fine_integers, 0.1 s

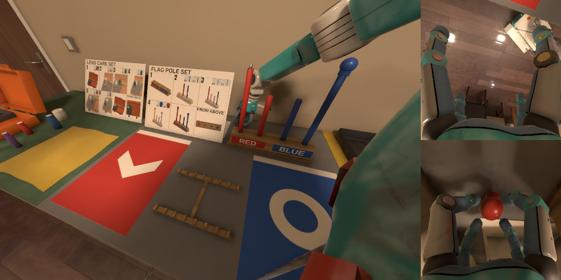R 493 -593 860, 22 2 -97, 26 96 8, 42, tips 0 -28 123, 27 0 122, 0 27 122, -28 0 122. L 490 224 1272, 0 0 -100, 0 -100 0, 126, tips 0 73 123, 73 0 123, 0 -73 123, -73 0 123. Base. Head -42 39. Camera 140 -57 1233, 58 -52 -63, -67 -74 0
49322,-59335,86004,4029,28938,712,4208,0,-2810,12254,2727,0,12230,0,2739,12223,-2782,0,12223,49036,22414,127160,31413,32,-9,12610,0,7272,12312,7279,0,12309,0,-7277,12310,-7279,0,12309,0,0,0,-7333,6813

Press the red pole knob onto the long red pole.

49412,-59347,85250,4023,28929,679,3486,0,-2309,12155,1927,0,12030,0,1939,12023,-2082,0,12023,49006,22422,127178,31413,35,8,12610,0,7273,12311,7280,0,12308,0,-7278,12309,-7280,0,12308,13,0,-1,-7329,6812
